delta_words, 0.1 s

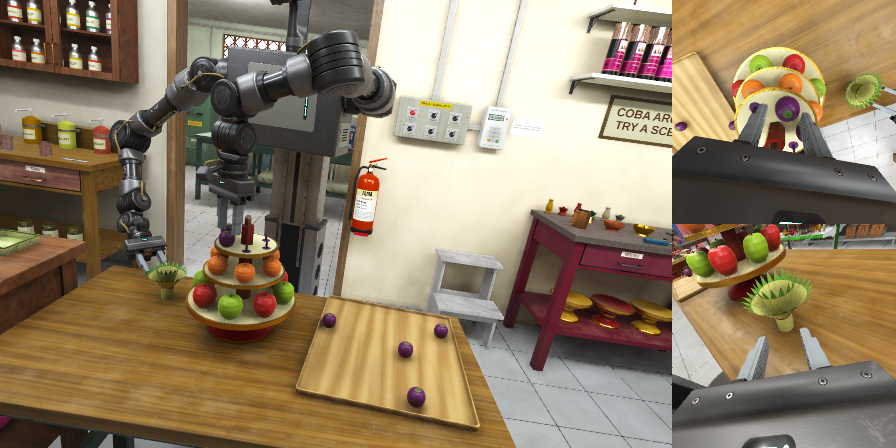R -472 524 1056, 65 37 -67, -72 0 -70, 45. L -214 296 860, 0 100 0, -76 0 65, 46. Base. Camera 578, 4 29 96, 99 -13 0

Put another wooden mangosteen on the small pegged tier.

R right 1 L right 41 up 24 near 12 tipaway 0 B500500500
